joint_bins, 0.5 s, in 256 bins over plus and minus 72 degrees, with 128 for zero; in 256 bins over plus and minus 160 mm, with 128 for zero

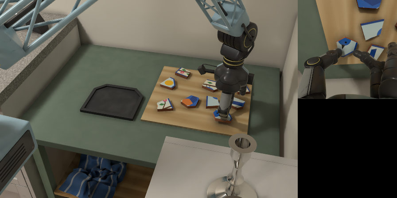R joints 47 56 11 87 -16 39 -24, 638 -480 834, -1 -1 -100, 100 -8 -1, 28, tips 0 -26 176, 30 111 168, 0 25 178, -30 109 168. Torso joints 565. Camera -246 -537 1587, 73 27 -63, 32 -95 -3

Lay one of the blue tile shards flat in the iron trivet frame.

116 119 128 145 127 120 134 22 128 129 128 128 125 129 128 126 127 128 123 132 128
